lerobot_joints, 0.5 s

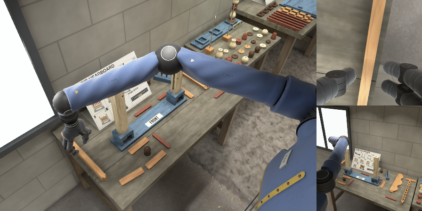R joints 98 1 -121 53 -68 21 69, 997 20 829, 5 -2 -100, 26 97 0, 38, tips 0 -31 177, 15 29 178, -15 29 178. Torso joints 638. Base. Camera 366 513 1889, 27 -62 -74, -91 -40 1
{"j1.pos": 98.0, "j2.pos": 1.4, "j3.pos": -120.9, "j4.pos": 52.6, "j5.pos": -68.3, "j6.pos": 21.2, "j7.pos": 69.1, "grip.pos": 25, "thumb_x.pos": 0.0, "thumb_y.pos": -30.9, "thumb_z.pos": 176.7, "index_x.pos": 15.2, "index_y.pos": 29.3, "index_z.pos": 178.2, "middle_x.pos": -15.2, "middle_y.pos": 29.4, "middle_z.pos": 177.9, "t1.pos": 638.1, "forward.pos": 0.0, "left.pos": 0.0, "turn_left.pos": 0.0}

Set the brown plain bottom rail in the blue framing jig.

{"j1.pos": 95.4, "j2.pos": 1.1, "j3.pos": -120.1, "j4.pos": 51.5, "j5.pos": -67.4, "j6.pos": 17.3, "j7.pos": 74.3, "grip.pos": 25, "thumb_x.pos": 0.0, "thumb_y.pos": -30.8, "thumb_z.pos": 176.9, "index_x.pos": 15.2, "index_y.pos": 29.7, "index_z.pos": 178.2, "middle_x.pos": -15.2, "middle_y.pos": 29.1, "middle_z.pos": 178.0, "t1.pos": 638.1, "forward.pos": 0.0, "left.pos": -0.1, "turn_left.pos": 0.0}
